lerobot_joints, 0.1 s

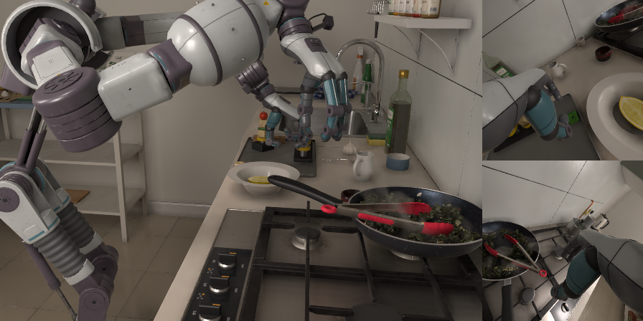R joints 75 74 -31 102 43 -115 80, 627 -656 269, -3 -1 -100, 25 -97 1, 76, tips 21 10 153, 30 106 155, 5 106 155. L joints 118 16 -108 103 53 -59 87, 692 -180 76, -1 -8 -100, -95 30 -2, 22, tips 24 -29 133, 25 -88 135, 8 -54 93. Torso joints 489. Base. Camera 355 -1470 480, 14 94 -32, 99 -15 0
{"right_j1.pos": 74.9, "right_j2.pos": 73.7, "right_j3.pos": -31.5, "right_j4.pos": 102.2, "right_j5.pos": 43.3, "right_j6.pos": -115.2, "right_j7.pos": 79.6, "right_grip.pos": 64, "right_thumb_x.pos": 21.5, "right_thumb_y.pos": 9.6, "right_thumb_z.pos": 153.3, "right_index_x.pos": 29.6, "right_index_y.pos": 106.1, "right_index_z.pos": 154.7, "right_middle_x.pos": 5.3, "right_middle_y.pos": 106.5, "right_middle_z.pos": 154.5, "left_j1.pos": 118.5, "left_j2.pos": 16.0, "left_j3.pos": -108.3, "left_j4.pos": 103.3, "left_j5.pos": 53.1, "left_j6.pos": -59.4, "left_j7.pos": 86.6, "left_grip.pos": 19, "left_thumb_x.pos": 24.2, "left_thumb_y.pos": -28.5, "left_thumb_z.pos": 132.9, "left_index_x.pos": 25.1, "left_index_y.pos": -87.7, "left_index_z.pos": 135.3, "left_middle_x.pos": 8.3, "left_middle_y.pos": -54.3, "left_middle_z.pos": 93.2, "t1.pos": 489.5, "forward.pos": 0.0, "left.pos": 0.0, "turn_left.pos": 0.0}

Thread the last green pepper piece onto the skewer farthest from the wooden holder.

{"right_j1.pos": 74.9, "right_j2.pos": 73.7, "right_j3.pos": -31.5, "right_j4.pos": 102.2, "right_j5.pos": 43.3, "right_j6.pos": -115.2, "right_j7.pos": 79.6, "right_grip.pos": 64, "right_thumb_x.pos": 21.5, "right_thumb_y.pos": 9.7, "right_thumb_z.pos": 153.3, "right_index_x.pos": 29.9, "right_index_y.pos": 106.7, "right_index_z.pos": 154.7, "right_middle_x.pos": 5.4, "right_middle_y.pos": 105.7, "right_middle_z.pos": 154.7, "left_j1.pos": 118.5, "left_j2.pos": 16.1, "left_j3.pos": -108.3, "left_j4.pos": 103.3, "left_j5.pos": 53.1, "left_j6.pos": -59.4, "left_j7.pos": 86.5, "left_grip.pos": 18, "left_thumb_x.pos": 24.2, "left_thumb_y.pos": -28.7, "left_thumb_z.pos": 132.9, "left_index_x.pos": 25.1, "left_index_y.pos": -87.8, "left_index_z.pos": 135.3, "left_middle_x.pos": 8.2, "left_middle_y.pos": -54.1, "left_middle_z.pos": 93.0, "t1.pos": 489.5, "forward.pos": 0.2, "left.pos": 0.0, "turn_left.pos": 0.0}
